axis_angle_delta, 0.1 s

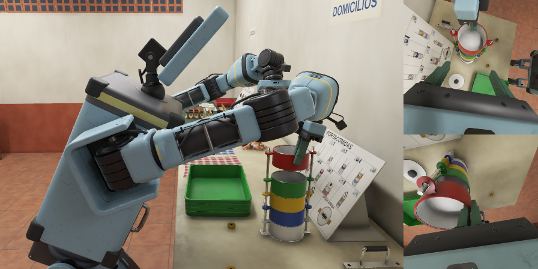R 527 -67 273, -27 -3 -96, 2 -100 2, 4. L 518 112 372, 1 -53 -85, -100 -1 0, 90. Base. Camera 189 -928 580, 7 97 -25, 100 -7 0

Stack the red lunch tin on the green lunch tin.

right position: 0.0 0.0 -0.3; rotation: 0.94 -0.11 -0.31 0.2; gripper: 0.0
left position: 0.0 0.0 0.0
base: 0.0 0.0 0.0
